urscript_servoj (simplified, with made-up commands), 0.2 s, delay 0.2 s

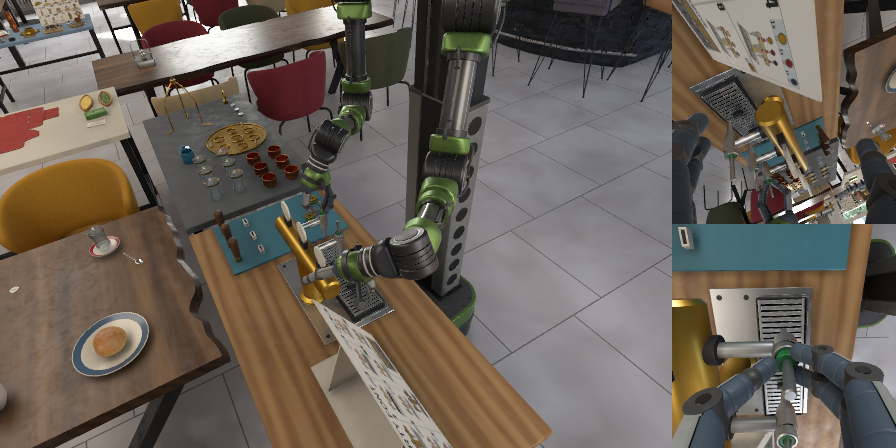R joints -42 -1 109 -26 -80 -139, 422 22 209, -3 -1 -100, -100 4 3, 10, tips 0 -14 146, 12 14 147, -12 13 147. L joints 34 22 83 65 -91 133, 583 360 293, 7 -54 -84, 83 -44 35, 126, tips 0 75 146, 12 -74 147, -12 -74 147. Torso joints 755. Base. Camera 893 893 1003, -39 -65 -66, -82 57 -8
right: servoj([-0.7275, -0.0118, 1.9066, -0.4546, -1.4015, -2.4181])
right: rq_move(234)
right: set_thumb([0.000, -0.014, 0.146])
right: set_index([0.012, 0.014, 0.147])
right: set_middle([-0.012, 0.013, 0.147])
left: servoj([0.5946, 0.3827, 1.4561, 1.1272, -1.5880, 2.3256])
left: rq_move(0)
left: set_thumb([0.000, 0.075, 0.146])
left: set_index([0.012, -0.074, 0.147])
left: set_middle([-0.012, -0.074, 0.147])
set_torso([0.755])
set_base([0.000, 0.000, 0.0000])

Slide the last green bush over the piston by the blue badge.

right: rq_move(214)
right: set_thumb([0.000, -0.020, 0.146])
right: set_index([0.012, 0.020, 0.147])
right: set_middle([-0.012, 0.018, 0.147])
left: set_thumb([0.000, 0.075, 0.145])
set_base([0.000, 0.000, 0.0001])
